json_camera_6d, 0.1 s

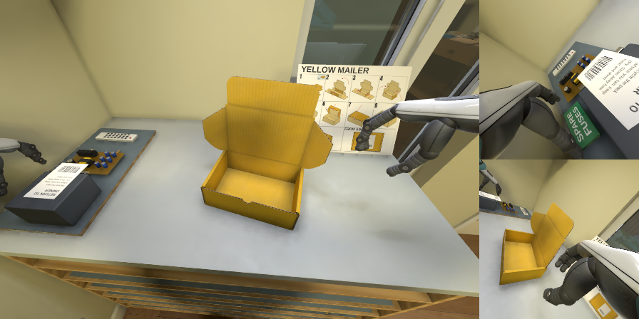R 249 -6 326, -25 69 68, -44 -71 55, 48, tips 15 15 124, 21 78 125, 4 78 125. L -567 37 474, -14 73 67, -2 68 -73, 96, tips 15 10 123, 21 -100 126, 4 -104 125. Base. Head 14 43. Camera 1314, 0 -73 -68
{"right": {"position": [0.249, -0.006, 0.326], "rotation": [-0.862, 0.164, -0.480, -0.442, -0.705, 0.554], "gripper": 0.048, "thumb": [0.015, 0.015, 0.124], "index": [0.021, 0.078, 0.125], "middle": [0.004, 0.078, 0.125]}, "left": {"position": [-0.567, 0.037, 0.474], "rotation": [0.990, 0.118, 0.077, -0.024, 0.679, -0.734], "gripper": 0.096, "thumb": [0.015, 0.010, 0.123], "index": [0.021, -0.100, 0.126], "middle": [0.004, -0.104, 0.125]}, "base": [0.000, 0.000, 0.000], "head": [0.251, 0.748]}

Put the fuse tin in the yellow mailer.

{"right": {"position": [0.249, -0.006, 0.326], "rotation": [-0.862, 0.164, -0.480, -0.443, -0.705, 0.554], "gripper": 0.048, "thumb": [0.015, 0.015, 0.124], "index": [0.021, 0.078, 0.125], "middle": [0.004, 0.078, 0.125]}, "left": {"position": [-0.567, 0.039, 0.475], "rotation": [0.990, 0.118, 0.076, -0.024, 0.678, -0.734], "gripper": 0.096, "thumb": [0.015, 0.009, 0.124], "index": [0.021, -0.103, 0.124], "middle": [0.004, -0.104, 0.125]}, "base": [0.000, 0.000, 0.000], "head": [0.252, 0.748]}
